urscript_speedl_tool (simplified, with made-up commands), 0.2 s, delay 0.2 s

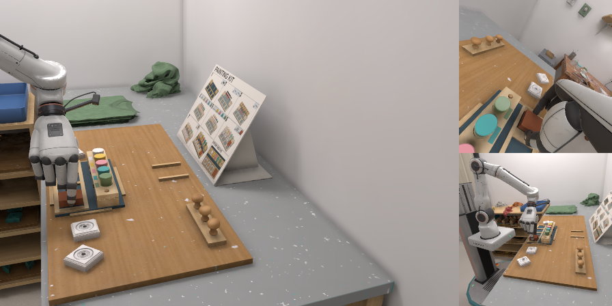R -382 558 1001, 0 100 0, 36 0 -93, 24, tips 21 36 176, 22 98 178, 9 64 89, -14 60 80, -31 60 73. Base. Camera 1416, 2 40 92, 100 -4 0

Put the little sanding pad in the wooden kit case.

speedl(in_tool([0.000, 0.000, 0.019, 0.00, 0.00, 0.02]), a=5)
rq_move(239)
set_thumb([0.000, 0.000, 0.000])
set_index([0.000, 0.000, 0.000])
set_middle([0.000, 0.000, 0.000])
set_ring([0.000, 0.000, 0.000])
set_little([0.000, 0.000, 0.000])
set_base([0.000, 0.000, 0.00])
